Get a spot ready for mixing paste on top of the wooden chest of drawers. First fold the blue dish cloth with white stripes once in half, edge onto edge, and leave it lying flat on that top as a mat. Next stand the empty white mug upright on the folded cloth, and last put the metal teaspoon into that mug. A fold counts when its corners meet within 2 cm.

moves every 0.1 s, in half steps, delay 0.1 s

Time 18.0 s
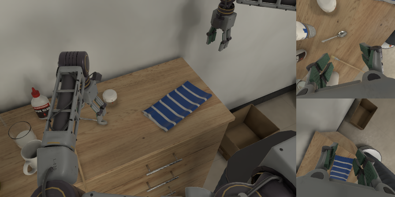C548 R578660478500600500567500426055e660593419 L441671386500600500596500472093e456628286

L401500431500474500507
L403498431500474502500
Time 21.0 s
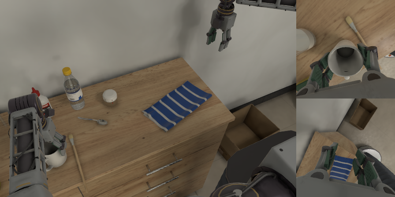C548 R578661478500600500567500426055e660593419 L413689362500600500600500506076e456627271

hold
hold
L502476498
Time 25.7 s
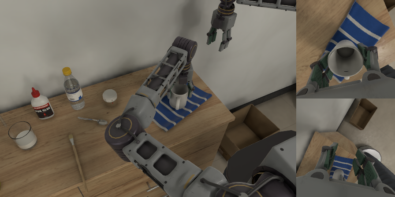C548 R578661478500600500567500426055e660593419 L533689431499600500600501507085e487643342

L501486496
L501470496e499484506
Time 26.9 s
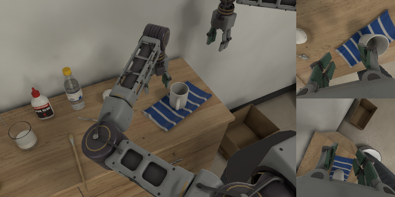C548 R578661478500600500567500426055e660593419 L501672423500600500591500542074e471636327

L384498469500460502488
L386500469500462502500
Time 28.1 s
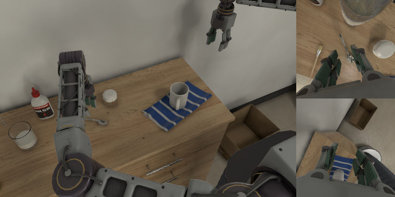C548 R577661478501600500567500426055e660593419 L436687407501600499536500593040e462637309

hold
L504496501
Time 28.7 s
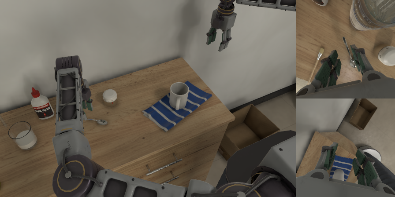C548 R578661478500600500567500426055e660593419 L434689406500600500534500594040e462637308

L492532509500494500484
L490544510500492500500
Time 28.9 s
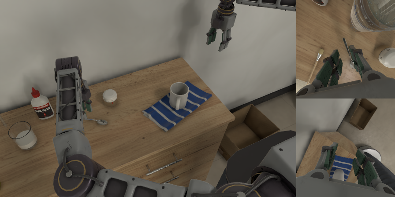C548 R578660478500600500567500426055e660593419 L433692407500600500532500595024e463638310

L488544510500490500500
L493538507
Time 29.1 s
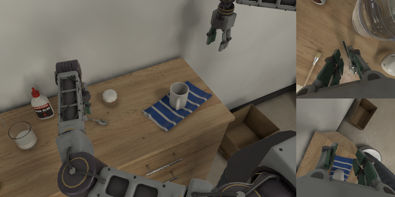C548 R578661478501600500567500426055e660593419 L432697408501600500529500596024e464640312

L498528502
L502520498e506502511
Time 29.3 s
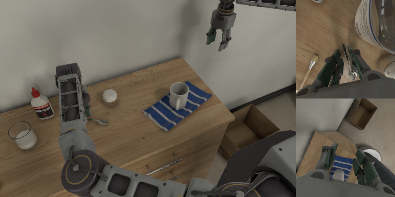C548 R577661478501600500567499426055e660593419 L431701409501600499528500596024e465641314

L502518498
L502508498
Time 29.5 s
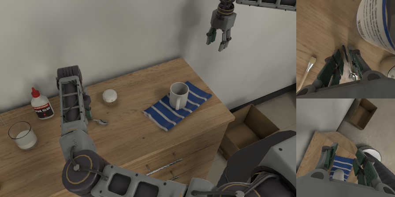C548 R578661478500600500567500426055e660593419 L431703409501600500528500596024e465641314

hold
hold
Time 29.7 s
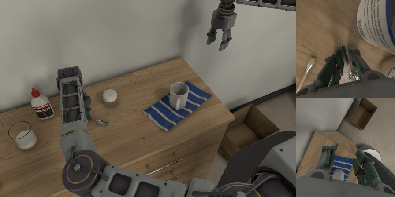C548 R578660478500600500567500426055e660593419 L431703409500600500528500596024e465641313

hold
L502504498500500500492
hold
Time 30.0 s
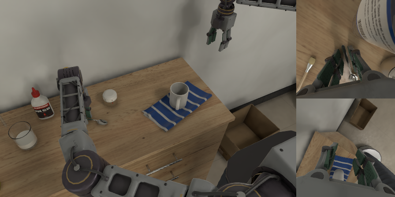C548 R578661478500600500567500426055e660593419 L431703409500600500528500596024e465641313

hold
hold
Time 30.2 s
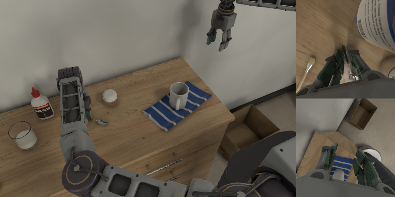C548 R578661478500600500567500426055e660593419 L431703409500600500528500596016e465641313

L502502498498500500492
hold
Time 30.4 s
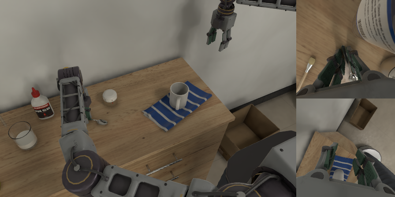C548 R578661478500600500567500426055e660593419 L431703409500600500528500596014e465641314

hold
L503502496500500500497
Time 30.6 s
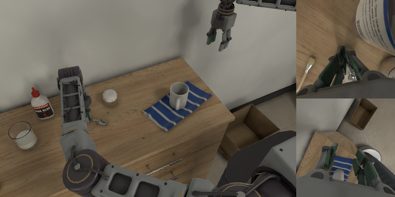C548 R578661478500600500567500426055e660593419 L431703409500600500528500596009e465641314

hold
hold
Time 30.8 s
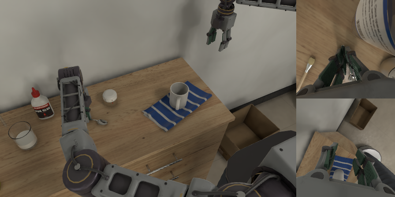C548 R578661478500600500567500426055e660593419 L431703409500600500528500596008e465641314

L501498496
L501478496
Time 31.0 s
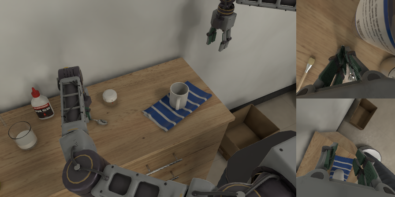C548 R578661478500600500567500426055e660593419 L431703409500600500528500596008e465641314

L503456496
L502438498
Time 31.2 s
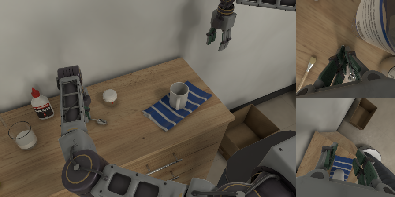C548 R577661478501600500567499426055e660593419 L431700409500600500528500596008e465640313

L503442496
L504460499
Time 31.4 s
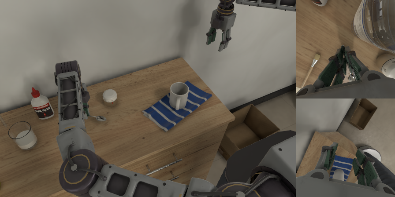C548 R577661478501600500567500426055e660593419 L431694409500600500528500596008e464638313

L504484499
hold
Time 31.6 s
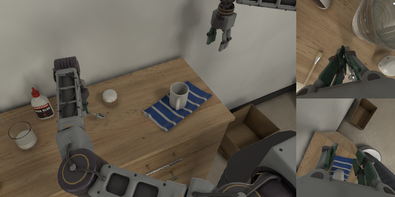C548 R578660478500600500567500426055e660593419 L431692409500600500528500596008e464637313

hold
L520478504503502507500
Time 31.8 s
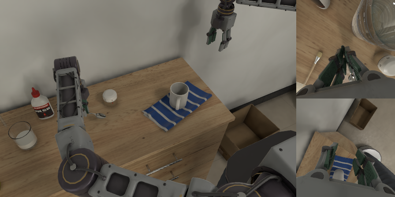C548 R578661478501600500567500426055e660593419 L431692409500600500528500596008e464637313

L541458510508504514500
L563440514511506520500
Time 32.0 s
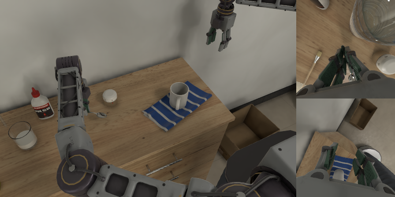C548 R577661478501600500567499426055e660593419 L434688410495600502529499596008e463637310

L574430518512506525500
L582420521513506529500e495482495
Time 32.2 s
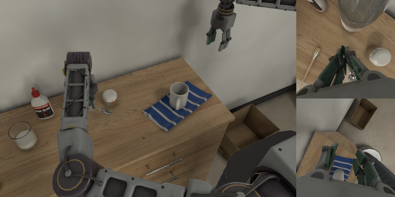C548 R578660478501600500567500426055e660593419 L442682412486599507531498595008e462636308

L587416524515508531500e497478506
L591418525515508531500
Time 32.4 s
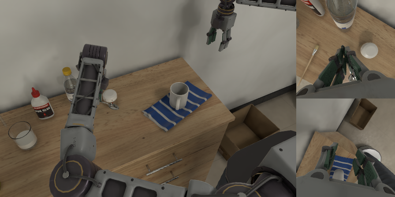C548 R578660478500600500567500426055e660593419 L451673415475596513534496594008e461633307

L595424524515508531500
L599430526515510531500
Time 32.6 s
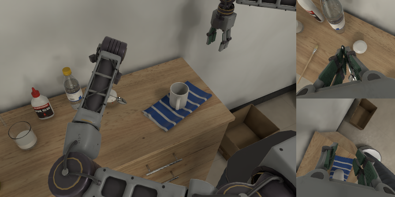C548 R578661478501600500567499426055e660593419 L460665417464592519537495593008e461632309

L603440527515510531500
L609448528516510535500e522494555
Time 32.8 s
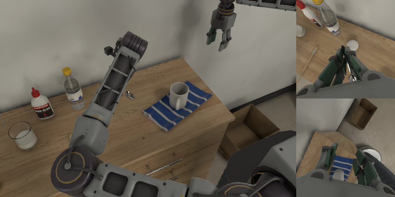C548 R578661478501600500567499426055e660593419 L471659420455586525541495591008e463632313

L611456528517510538500e527490562
L613464529519510538500e534494567
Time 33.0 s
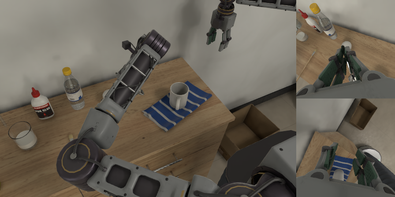C548 R578661478501600500567499426055e660593419 L482654423444577532545495589008e465630319

L615472529519510538500e545500575
L619480530517510538500e551498578
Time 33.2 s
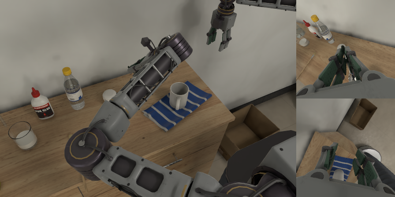C548 R578660478500600500567500426055e660593419 L494651427436566539549495587008e469630326

L619486530517510538500e560496582
L617486530517510538500e565496579
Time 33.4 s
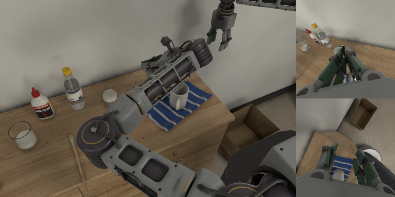C548 R578661478500600500567500426055e660593419 L507650430429554545552497585008e475630335

L613490527518510536500e571496576
L592506519515508529500e561502558
